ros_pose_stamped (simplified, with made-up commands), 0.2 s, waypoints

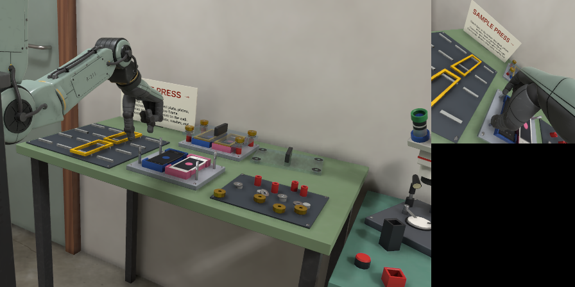R 498 -24 93, 4 -2 -100, 98 -18 5, 40, tips 20 15 149, 19 97 150, 8 52 89, -14 49 79. Camera -491 -542 431, 91 27 -31, 31 -95 8
pose: {position: {x: 0.4979, y: -0.0238, z: 0.0935}, orientation: {x: 0.769, y: 0.638, z: 0.010, w: 0.022}}
gripper: {position: 0.0404}
thumb: {thumb_x: 0.0198, thumb_y: 0.0152, thumb_z: 0.1489}
index: {index_x: 0.0193, index_y: 0.0970, index_z: 0.1502}
middle: {middle_x: 0.0082, middle_y: 0.0524, middle_z: 0.0891}
ring: {ring_x: -0.0138, ring_y: 0.0486, ring_z: 0.0792}

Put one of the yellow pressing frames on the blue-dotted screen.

pose: {position: {x: 0.4989, y: -0.0082, z: 0.0924}, orientation: {x: 0.717, y: 0.697, z: 0.012, w: 0.021}}
gripper: {position: 0.0409}
thumb: {thumb_x: 0.0197, thumb_y: 0.0149, thumb_z: 0.1489}
index: {index_x: 0.0201, index_y: 0.0974, index_z: 0.1503}
middle: {middle_x: 0.0082, middle_y: 0.0524, middle_z: 0.0892}
ring: {ring_x: -0.0138, ring_y: 0.0486, ring_z: 0.0793}
